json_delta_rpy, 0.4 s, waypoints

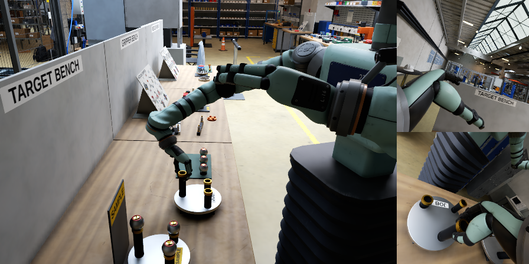R 448 -273 116, -3 1 -100, -52 85 3, 18, tips 11 22 104, 21 51 106, 5 53 105. L 482 240 569, 19 -95 -23, -92 -10 -38, 81, tips 13 10 103, 18 -89 104, 3 -89 105. Base. Camera 678 619 672, -28 -88 -39, -96 29 2

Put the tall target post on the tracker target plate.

{"right": {"position": {"x": 1.7, "y": -0.6, "z": -1.5}, "rotation": {"roll": 0.2, "pitch": -0.2, "yaw": -54.5}, "grip": 0.04, "thumb": {"thumb_x": 2.4, "thumb_y": 15.8, "thumb_z": -4.1}, "index": {"index_x": -2.4, "index_y": -9.3, "index_z": -2.7}, "middle": {"middle_x": 0.5, "middle_y": -6.7, "middle_z": -2.7}}, "left": {"position": {"x": 0.6, "y": 0.3, "z": -0.3}, "rotation": {"roll": -0.1, "pitch": 0.1, "yaw": 0.0}}, "base": {"forward": 0.1, "left": 0.1, "turn_left": 0.0}}
